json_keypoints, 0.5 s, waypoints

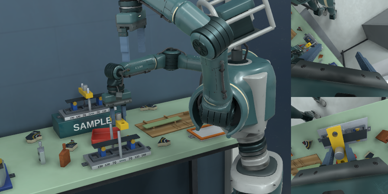R 505 -13 1058, 0 -1 -100, 70 72 0, 34. L 277 312 1421, 0 0 -100, 0 100 0, 110. Base. Camera -195 1411 1688, 35 -88 -32, -93 -36 -6
{"right": {"points": [504.6, -12.1, 1178.4, 485.8, -31.9, 1058.5, 523.2, 6.4, 1058.2]}, "left": {"points": [276.6, 311.6, 1540.8, 276.5, 376.6, 1420.8, 276.5, 246.6, 1420.8]}, "base": [0.0, 0.0, 0.000]}

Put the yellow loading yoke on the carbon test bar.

{"right": {"points": [514.6, -5.3, 1179.1, 507.6, -13.2, 1059.1, 521.8, 1.3, 1059.1]}, "left": {"points": [276.1, 311.5, 1541.0, 276.2, 376.5, 1421.0, 276.2, 246.5, 1421.0]}, "base": [-0.3, 0.0, 0.000]}
